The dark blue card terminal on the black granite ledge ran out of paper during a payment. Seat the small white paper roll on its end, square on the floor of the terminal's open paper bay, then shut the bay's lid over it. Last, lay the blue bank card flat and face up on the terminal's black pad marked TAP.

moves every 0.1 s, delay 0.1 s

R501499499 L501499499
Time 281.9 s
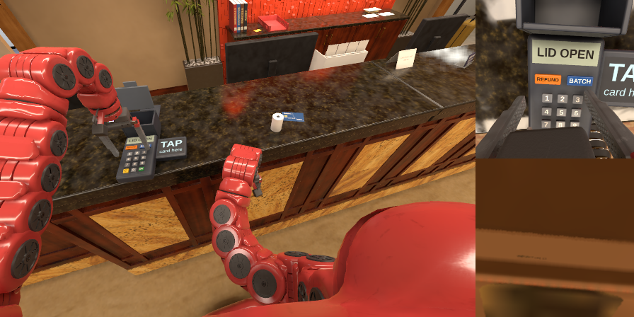C551 R509681348500600500596500529080e496619301 L419619354500600500596500529080e417557305

L508496504502500500500
L520492511505501499500
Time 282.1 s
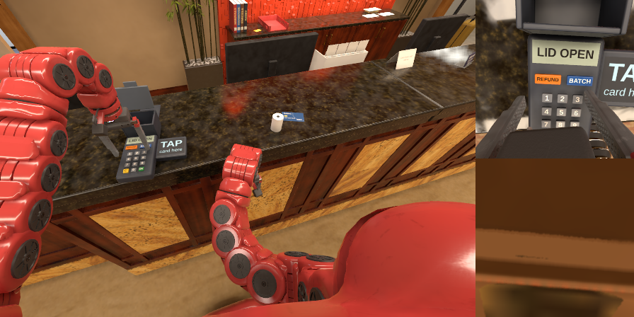C550 R509681348500600500596500529080e496619301 L419619354500600500596500529080e417557305

L536487521509502498500
L551485529511504497500
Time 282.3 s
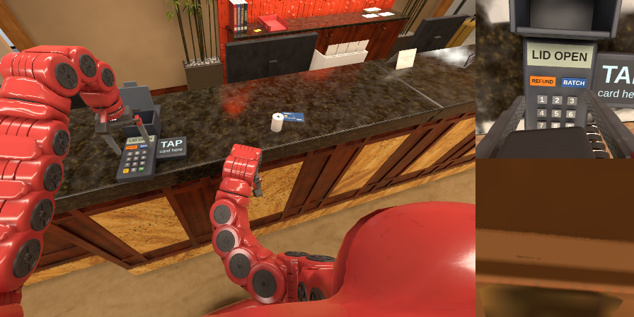C550 R509681348500600500596500529080e497619301 L422618356500600503596499529080e418557306

Re501500502 L563486533512504497500e533505513
Re501500502 L569491532511504498500e539509515
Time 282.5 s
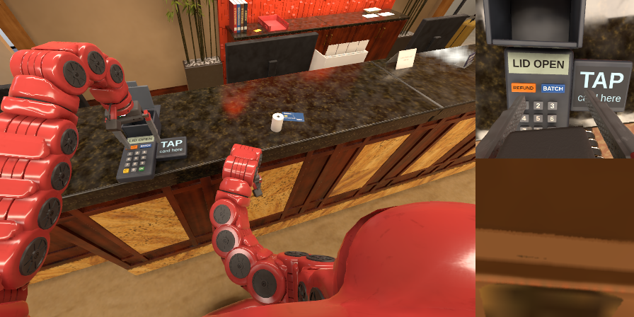C550 R509681348500600500596500529080e497619301 L429616361502600509596496527080e421557307

L573496529511503498500
L574500526510503499500
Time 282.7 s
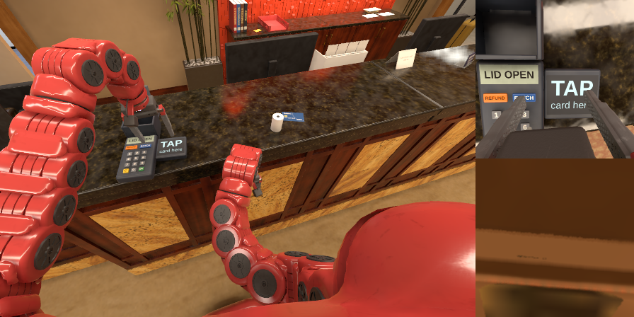C551 R509681348500600500596500529080e496619301 L440615366504599514597493525080e427558309

Re501500502 L575500523509502500500e551509513
Re501500502 L574498521509502502500e555508512
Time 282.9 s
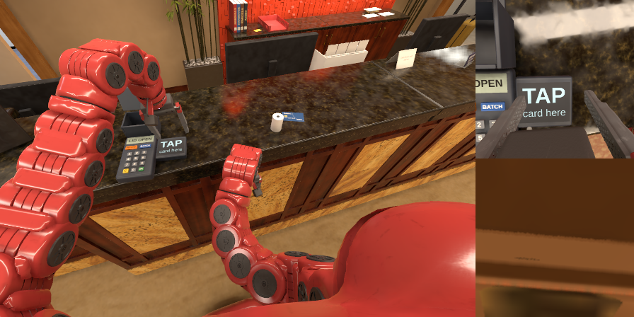C551 R509681348500600500596500529080e496619301 L454615372504598520597491522080e438560312

Re502500502 L575495517509501503500e560509511
Re501500503 L575492515509501505500e562504508
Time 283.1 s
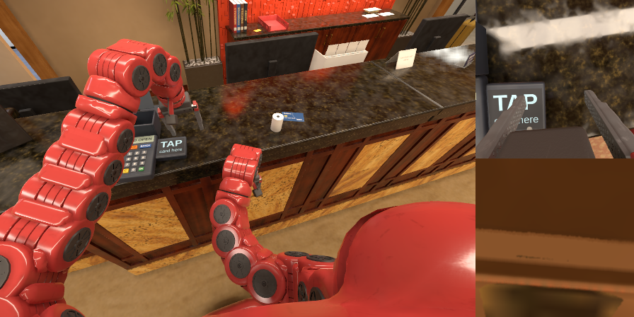C551 R509681348500600500596500529080e496619301 L463615374503597523597491521080e442561313

Re501500502 L575489513510500506500e566502505
Re501500503 L574485511511500507500e568497502
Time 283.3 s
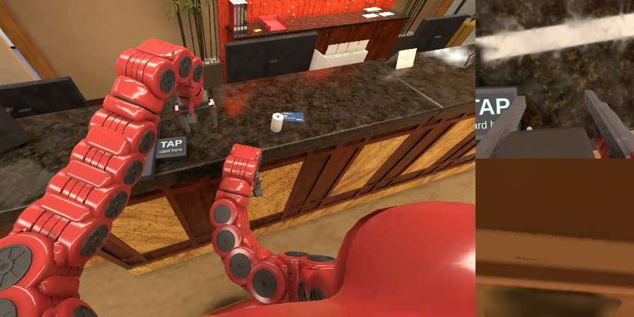C551 R509681348500600500596500529080e496618301 L477613377500596529598493520080e457562314

Re501500502 L574482510512500507500e570496499
Re501500501 L574480509513500508500e572496497
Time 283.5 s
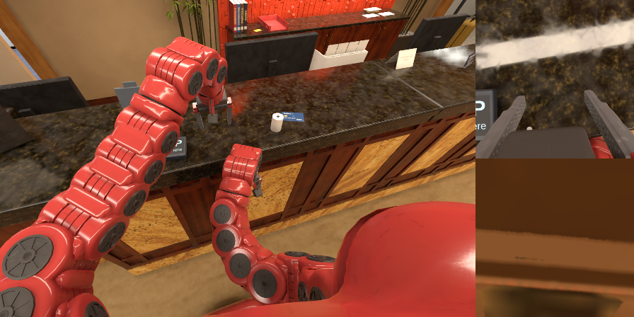C551 R509681348500600500596500529080e496618301 L489611379497594534598496520080e467561314

Re501500501 L574481508515500508500e573499492
Re501500501 L574485508517501508500e573504488
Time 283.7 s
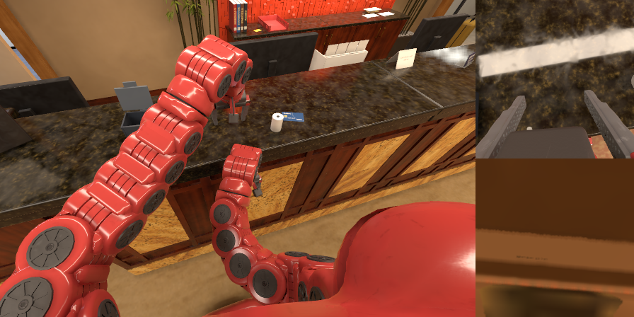C551 R509681348500600500596500529080e496618301 L500608381493591541598499520080e479560314

Re502500502 L574490509520503507500e569513483
Re502500502 L574495509522505507500e565525479
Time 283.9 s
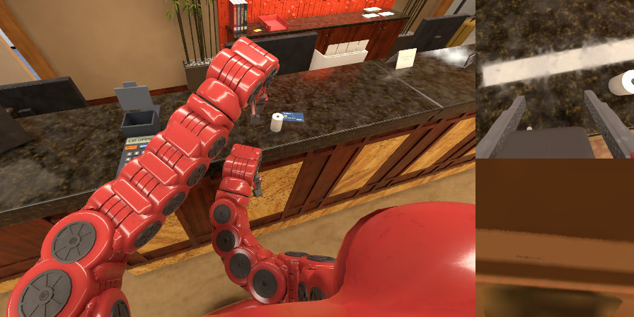C551 R509681348500600500596500529080e496618301 L509607382490588547598501520080e484561313

Re502500502 L569499509524506505500e555533476
L563502508525508503500
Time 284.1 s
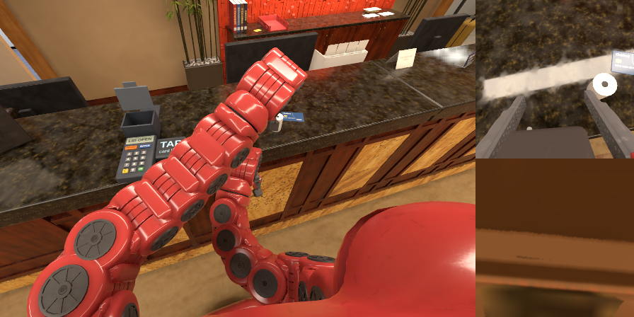C551 R509681348500600500596500529080e496618301 L520606383488582557598502518080e494563310

L550503506522508501500e531540477
Re501504502 L536503504517507500500e522537482
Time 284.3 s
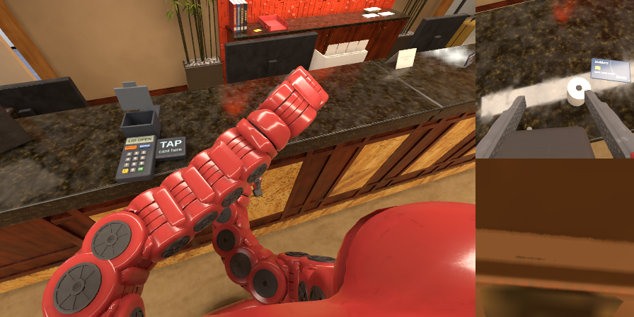C551 R509681348500600500596500529080e496618301 L530607385489573567599502514080e502568306

L521501502511505499500
L510501501
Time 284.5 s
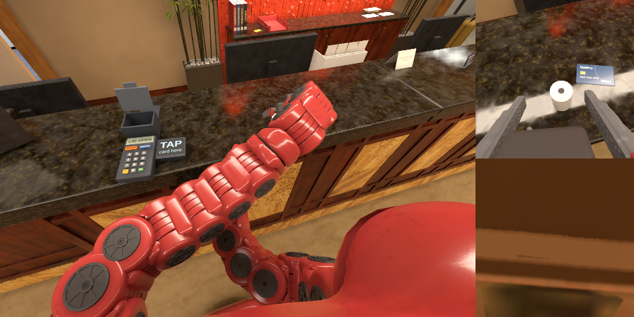C550 R509682348500600500596500529080e496618301 L536608386492567573599501510080e507574302

hold
hold
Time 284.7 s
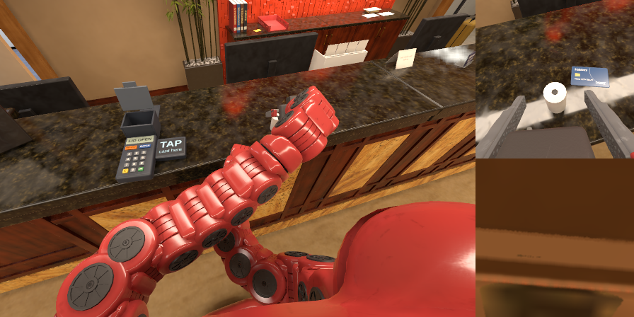C551 R509681348500600500596500529080e496619301 L537607386493565576600500509080e508577301

L499499498501500500500
L499499498
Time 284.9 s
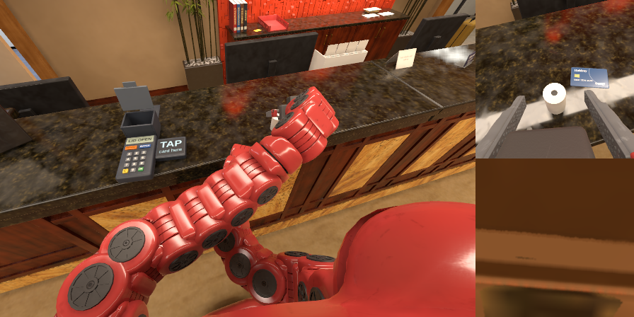C551 R509681348500600500596500529080e496619301 L538607386493565576600500509080e508578301

hold
L499499499500500500497
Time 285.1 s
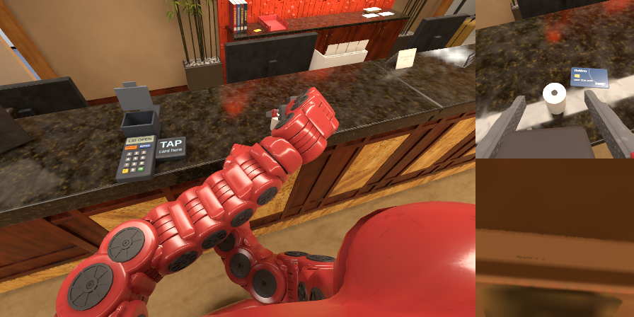C551 R509681348500600500596500529080e496619301 L538607386493564576600500509080e508578301

L499503502
L499509507500500500497e504510505
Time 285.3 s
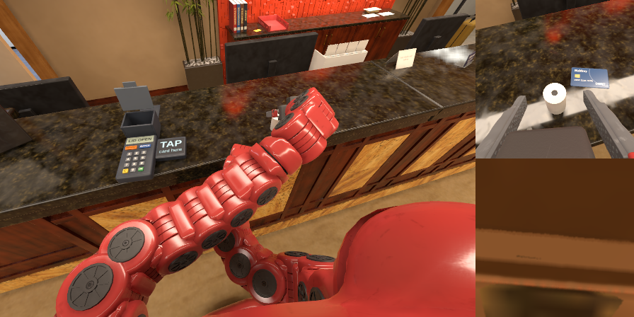C551 R509681348500600500596500529080e496619301 L538608387493564576600500509077e508578301

L498515511e505515508
L497519515500500500497e505518509
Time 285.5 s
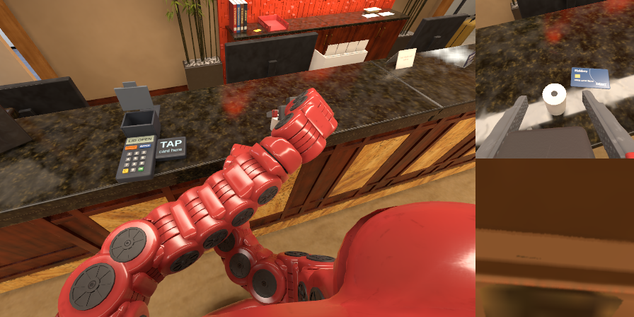C550 R509681348500600500596500529080e496619302 L537609388493564576600500509074e508579301

L498518515e503514510
L498516514501500500497e500509510
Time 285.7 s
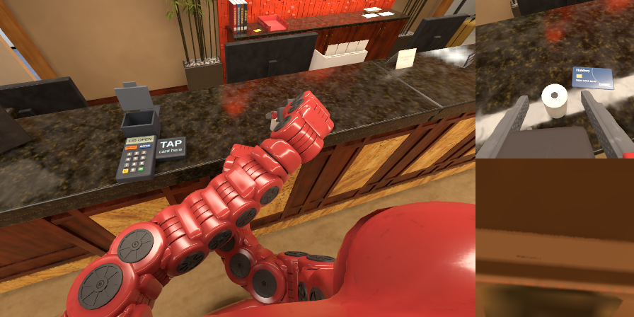C551 R509681348500600500596500529080e496619301 L537613391493565576600500509071e510582303

L498512510
L498507505501500500497
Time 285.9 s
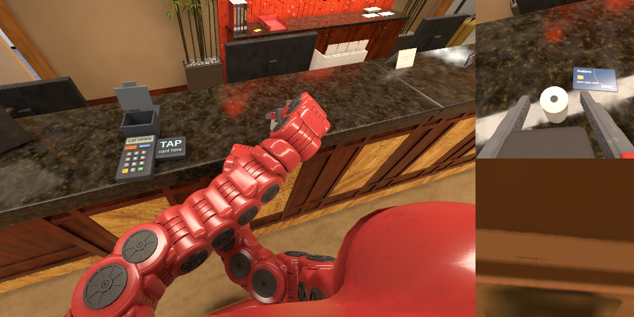C551 R509681348500600500596500529080e496619301 L537615393493564576600500509068e510583304

hold
L499500499500500500497
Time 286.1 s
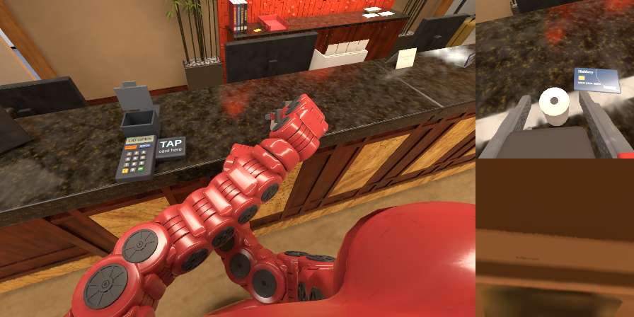C551 R509681348500600500596500529080e496619301 L537616394493564576600500509065e510583304

hold
L499498499500500500497
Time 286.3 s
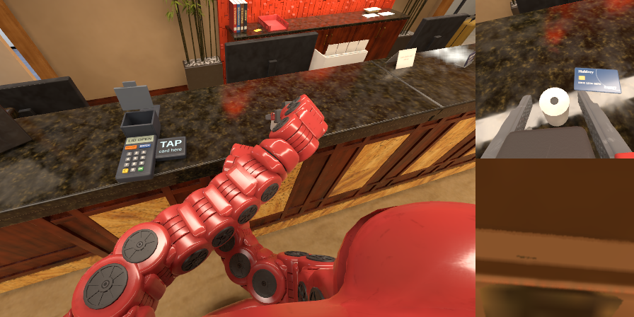C551 R509681348500600500596500529080e496619301 L537616394493564576600500509062e510584305

hold
L499498499500501500497
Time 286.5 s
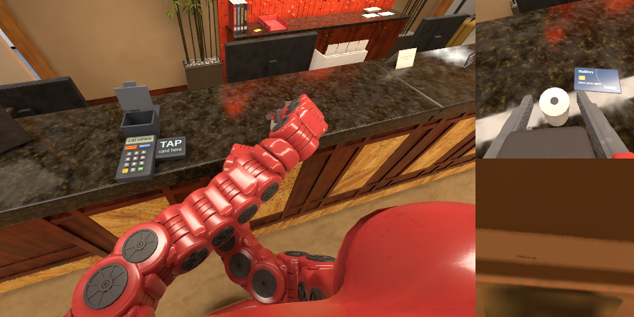C551 R509681348500600500596500529080e496619301 L537616394493564576600500509059e510584305

hold
L499499498500500500497
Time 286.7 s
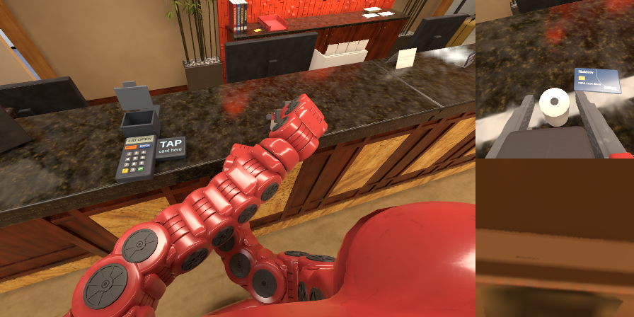C551 R509681348500600500596500529080e496619301 L537616394493564576600500509056e509583305

hold
L500499498500500500497
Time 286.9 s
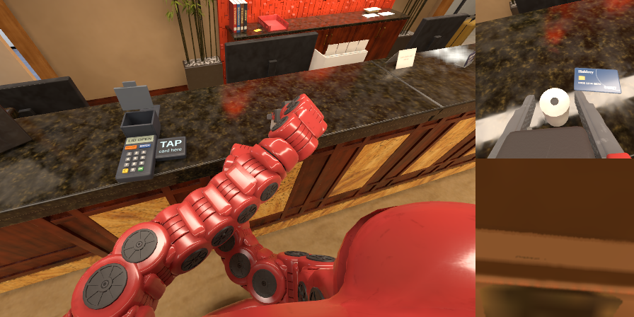C551 R509681348500600500596500529080e496619301 L537616394493564576600500509053e509583305

hold
L500498498500500500497
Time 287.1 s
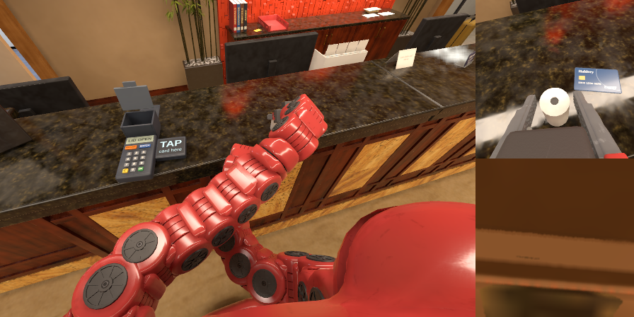C551 R509681348500600500596500529080e496619301 L537616394493564576600500509050e509583305

hold
L499498498500500500497
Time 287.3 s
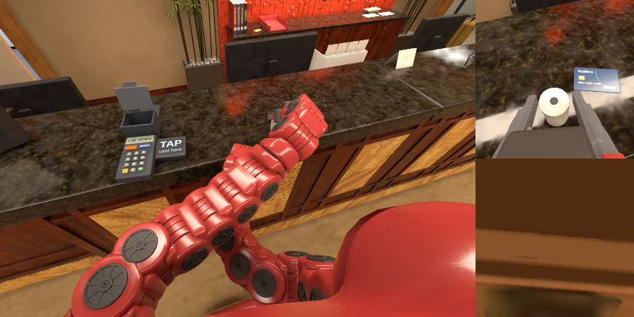C551 R509681348500600500596500529080e496619301 L537616394493564576600500509047e510583305

hold
L499499499500500500497
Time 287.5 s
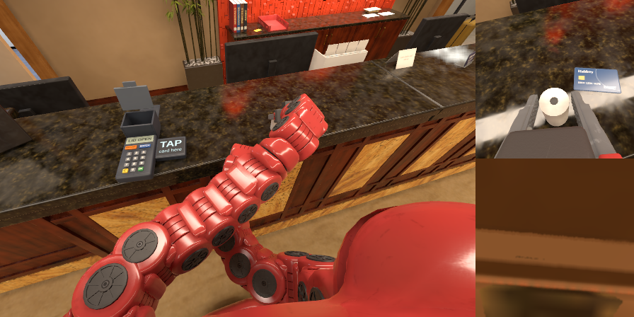C551 R509681348500600500596500529080e496619301 L537616394493564576600500509044e510583305

hold
L499499499501500500497
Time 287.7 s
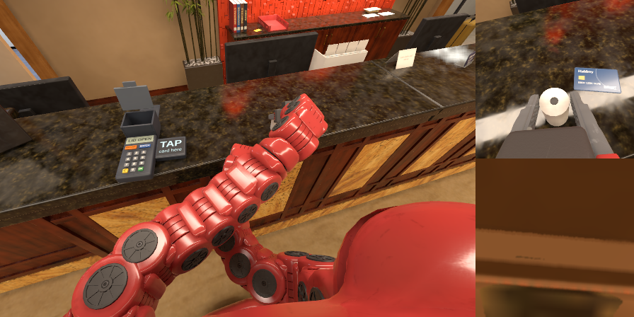C551 R509681348500600500596500529080e496619301 L537616394493564576600500509041e509583305

hold
L499498498500500500497
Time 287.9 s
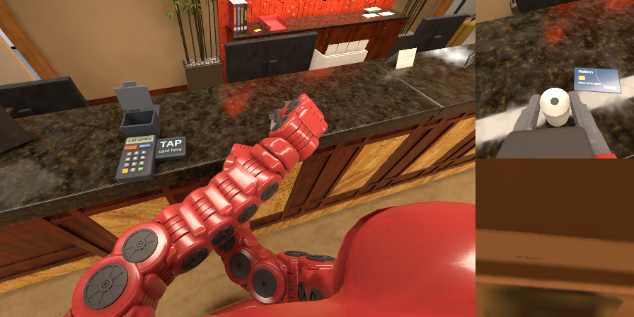C551 R509681348500600500596500529080e496619301 L537616394493564576600500509039e509583305

hold
L499498498500500500497
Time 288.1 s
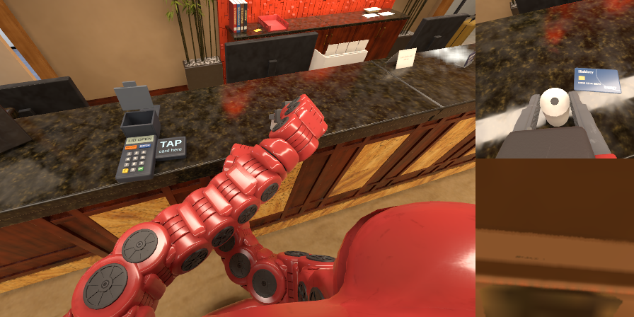C551 R509681348500600500596500529080e496619301 L537616394493564576600500509038e509584305

L496491498500500500497
L490479498500500500497
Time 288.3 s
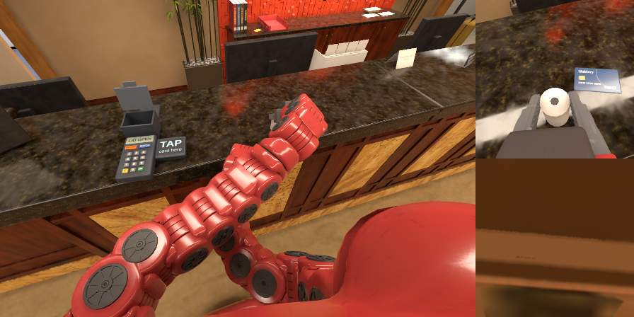C551 R509681348500600500596500529080e496619301 L537616394493564576600500509038e509583305

L475472500498499499497
L456472504494497499500
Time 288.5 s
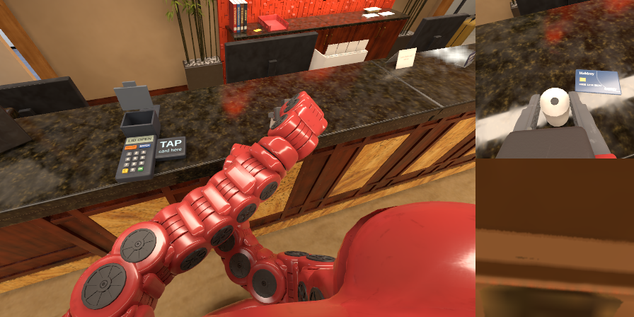C551 R509681348500600500596500529080e496619301 L534612394493565576600500509038e508581305

L439477507491496499500
L431481509490496499497
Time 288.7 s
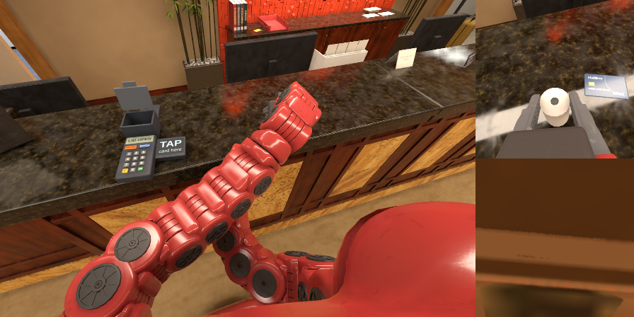C550 R509681348500600500596500529080e496619302 L526608395492568573599500511038e503578308

L427486507490496500500
L426487503491497499500
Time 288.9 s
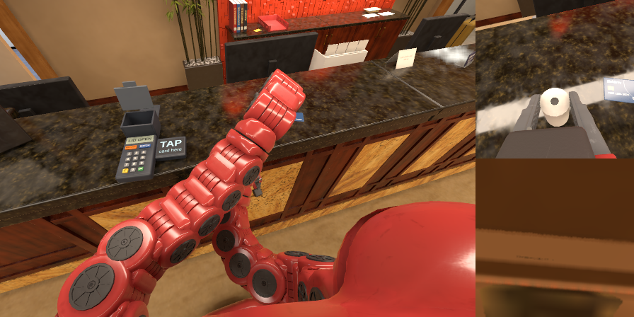C551 R509681348500600500596500529080e496619301 L518607396491571570599500512038e500577309

L426488498493498499500
L426489493495499499500
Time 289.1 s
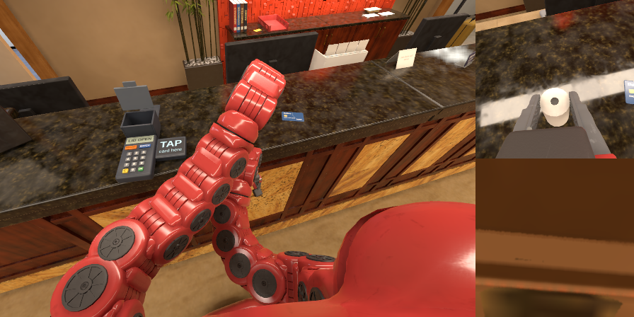C551 R509681348500600500596500529080e496619301 L504604397490575566599500514038e490575312

L426489491498500499500
L425490489499501499500
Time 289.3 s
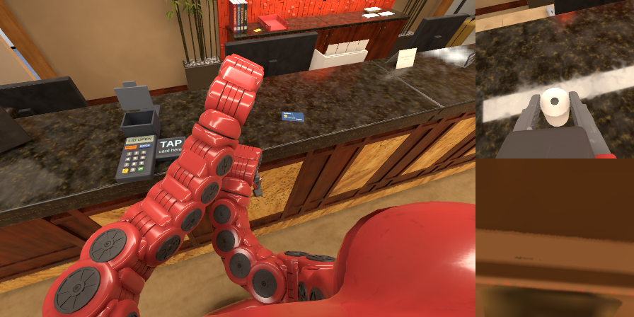C551 R509681348500600500596500529080e496619301 L492603396491576564599500514038e483576312

L426489490501501499500
L425489490503501499500
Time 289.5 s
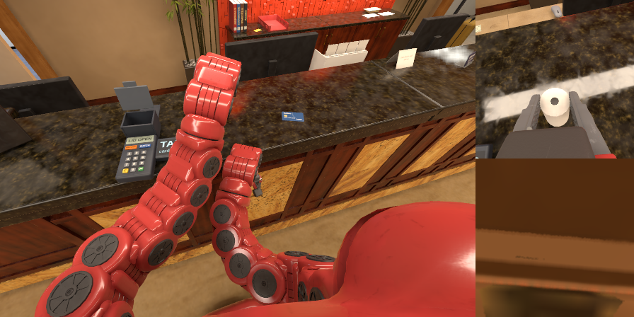C551 R509681348500600500596500529080e496619301 L484602395492576565599499513038e480577312

L425487490505501499500e468514495
L425488490506500500500e471515496
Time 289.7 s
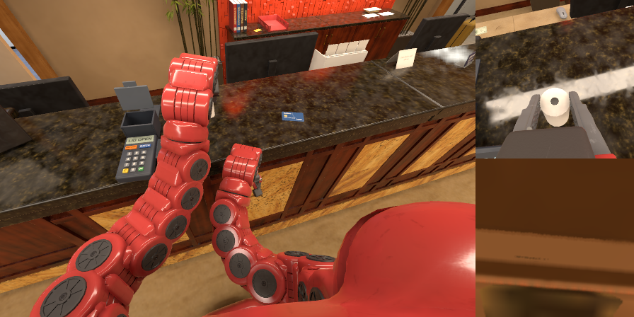C551 R509681348500600500596500529080e496619301 L473600394493575566599498513038e475579311

L426487488508499501500
L426487486510498502500
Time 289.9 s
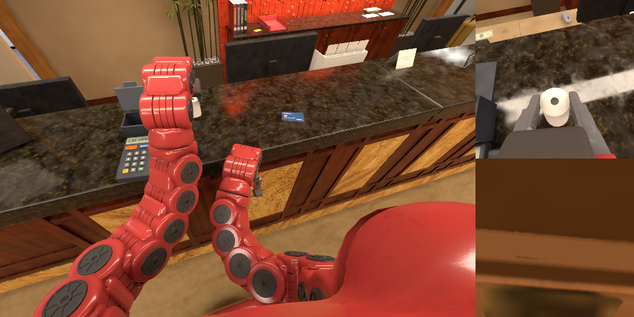C551 R509681348500600500596500529080e496619301 L461598393494572569599497512038e470581310

L426487483511498503500
L426488481511498503500
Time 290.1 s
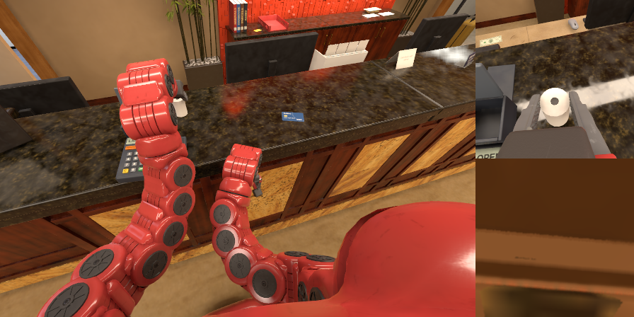C551 R509681348500600500596500529080e496619301 L450596391493569572599497512038e466584309

L427492479510497503500
L429494478509497503500e469512489
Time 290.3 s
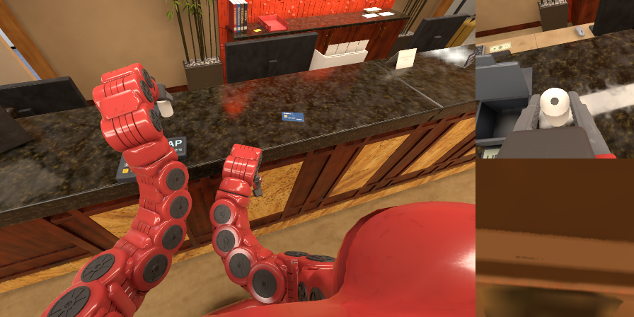C551 R509681348500600500596500529080e496619301 L435594387491563577599498514038e460587307

L439497480507498503500
L451498483505498502500
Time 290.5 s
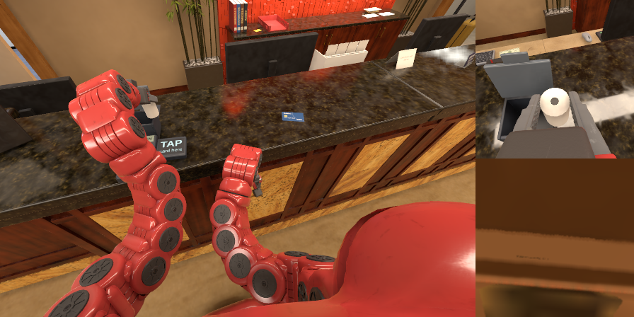C551 R509681348500600500596500529080e496619301 L427594385489560579599499514038e458588306

L468498488
hold
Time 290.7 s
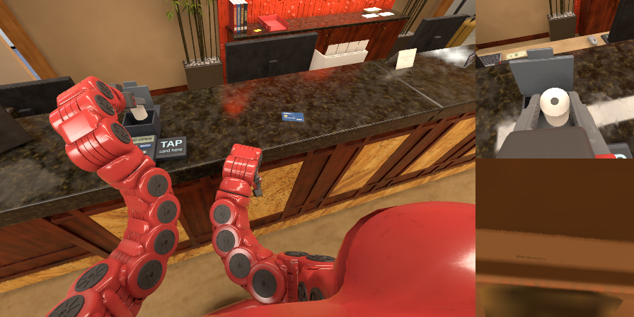C550 R509681348500600500596500529080e497619302 L419594382488558581599499515038e452590304

L494498496501499501500
hold
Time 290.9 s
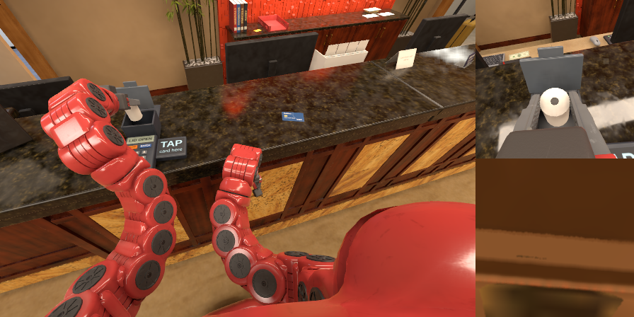C550 R509681348500600500596500529080e497619302 L417594382488558581599499515038e451590304

hold
hold
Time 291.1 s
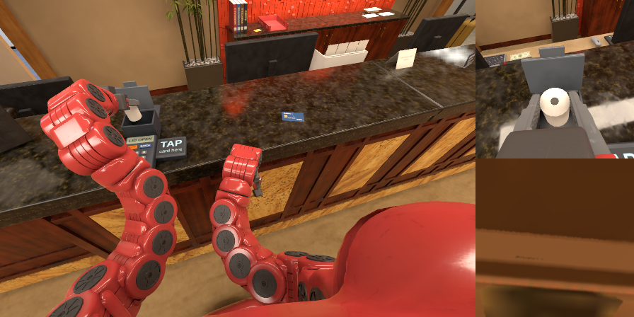C551 R509681348500600500596500529080e496619301 L417594381487557581599500516038e451590304

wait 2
L501498498
hold
L501497498
hold
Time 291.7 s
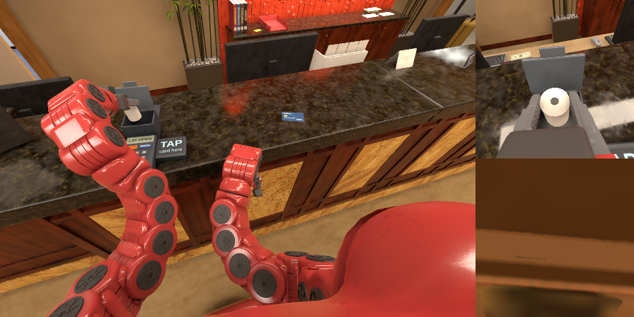C551 R509681348500600500596500529080e496619301 L417594381487557581599500516038e452590304

L500498498
hold
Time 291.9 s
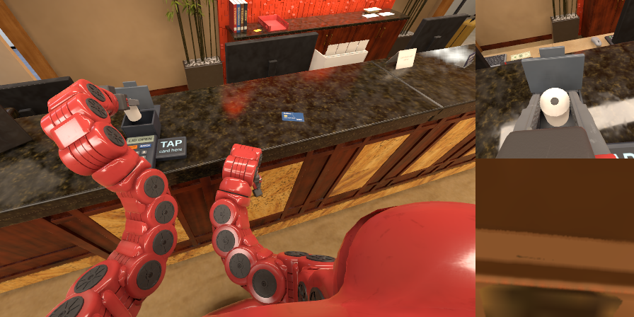C551 R509681348500600500596500529080e496619301 L417593381487557581599500516038e452590304

hold
L501499500
L500503509
